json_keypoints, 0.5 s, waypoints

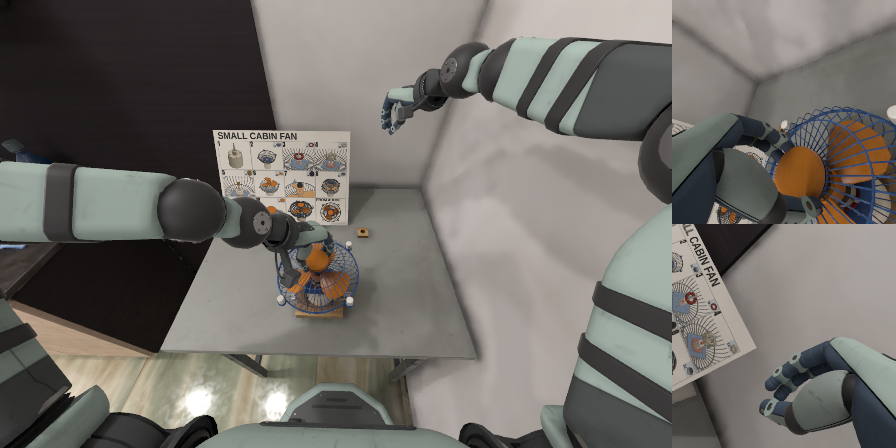R 652 -113 346, 26 11 -96, 86 42 28, 6, tips 12 30 104, 20 48 105, 6 48 105, -8 34 55. L 390 48 186, -3 -4 -100, -73 68 0, 44, tips 13 -9 104, 20 -66 105, 5 -66 106, -8 -36 47. Base. Camera 133 2 588, 66 1 -75, 2 -100 0
{"right": {"points": [621.2, -125.4, 460.8, 640.9, -118.0, 341.9, 663.4, -107.1, 349.1], "thumb": [12.2, 29.7, 104.3], "index": [19.8, 48.4, 105.2], "middle": [5.7, 48.3, 105.3], "ring": [-8.5, 33.6, 55.1]}, "left": {"points": [394.0, 52.8, 305.9, 366.9, 69.8, 185.9, 413.8, 26.2, 186.2], "thumb": [12.7, -9.2, 104.3], "index": [20.0, -65.8, 105.3], "middle": [5.2, -65.7, 105.6], "ring": [-8.3, -36.1, 46.6]}, "base": [0.0, 0.0, 0.000]}

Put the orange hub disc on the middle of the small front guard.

{"right": {"points": [620.6, -125.2, 461.1, 640.2, -118.0, 342.2, 662.8, -107.0, 349.5], "thumb": [12.1, 30.3, 104.7], "index": [20.1, 47.9, 105.5], "middle": [6.3, 48.2, 105.3], "ring": [-8.5, 33.7, 54.9]}, "left": {"points": [393.6, 53.3, 305.5, 365.3, 71.2, 185.5, 414.1, 25.8, 185.7], "thumb": [12.7, -8.2, 104.4], "index": [20.0, -66.8, 105.3], "middle": [5.2, -66.4, 105.9], "ring": [-8.3, -36.2, 46.5]}, "base": [-0.1, 0.2, 0.000]}
